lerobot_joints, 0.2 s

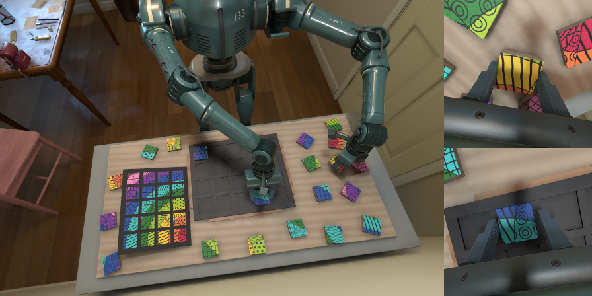R joints 93 -14 -121 41 -87 58 60, 635 68 59, 42 -1 -91, -1 -100 1, 56. L joints 89 51 -102 71 -87 78 -125, 544 385 49, 1 1 -100, -59 81 1, 53. Torso joints 462. Base. Camera 776 -58 820, -41 1 -91, 12 99 -4
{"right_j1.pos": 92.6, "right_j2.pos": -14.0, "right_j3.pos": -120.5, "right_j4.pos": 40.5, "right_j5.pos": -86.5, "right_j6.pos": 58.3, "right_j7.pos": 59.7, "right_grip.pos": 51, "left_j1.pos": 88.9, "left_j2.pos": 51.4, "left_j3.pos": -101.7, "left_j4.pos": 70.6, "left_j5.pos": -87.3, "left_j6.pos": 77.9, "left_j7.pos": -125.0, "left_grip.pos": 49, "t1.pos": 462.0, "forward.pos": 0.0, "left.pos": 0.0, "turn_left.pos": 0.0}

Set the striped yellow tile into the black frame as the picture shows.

{"right_j1.pos": 97.0, "right_j2.pos": -8.6, "right_j3.pos": -119.7, "right_j4.pos": 50.3, "right_j5.pos": -85.7, "right_j6.pos": 59.9, "right_j7.pos": 62.1, "right_grip.pos": 58, "left_j1.pos": 91.2, "left_j2.pos": 51.9, "left_j3.pos": -101.1, "left_j4.pos": 73.9, "left_j5.pos": -87.6, "left_j6.pos": 80.1, "left_j7.pos": -113.9, "left_grip.pos": 44, "t1.pos": 462.0, "forward.pos": 0.0, "left.pos": 0.0, "turn_left.pos": 0.0}
